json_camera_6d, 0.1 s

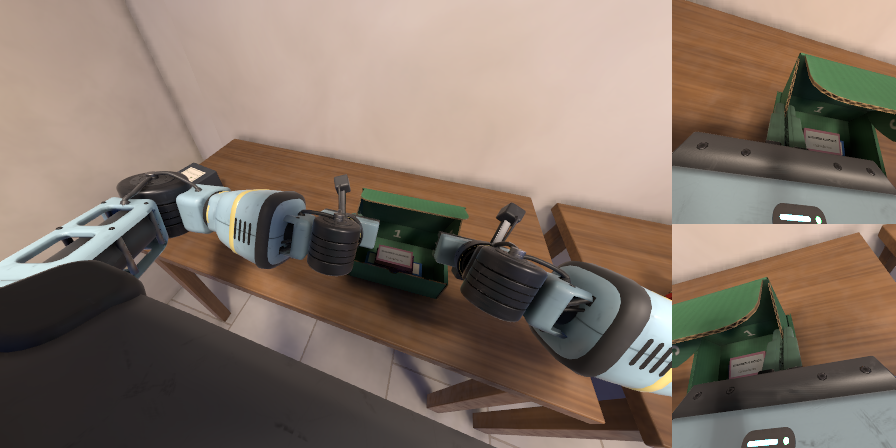R 257 35 479, 25 -18 95, 95 24 -20, 2. L 47 -13 523, 24 -20 95, 95 22 -20, 2. Base. Head 20 48. Camera 542, 0 -67 -74
{"right": {"position": [0.257, 0.035, 0.479], "rotation": [0.193, -0.954, -0.231, 0.949, 0.241, -0.201], "gripper": 0.002}, "left": {"position": [0.047, -0.013, 0.523], "rotation": [0.172, -0.953, -0.250, 0.955, 0.224, -0.197], "gripper": 0.002}, "base": [0.000, 0.000, 0.000], "head": [0.349, 0.836]}

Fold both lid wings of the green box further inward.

{"right": {"position": [0.247, 0.053, 0.485], "rotation": [0.251, -0.881, -0.402, 0.905, 0.361, -0.227], "gripper": 0.000}, "left": {"position": [0.047, 0.009, 0.528], "rotation": [0.042, -0.923, -0.382, 0.977, 0.119, -0.179], "gripper": 0.000}, "base": [0.000, 0.000, 0.000], "head": [0.348, 0.836]}
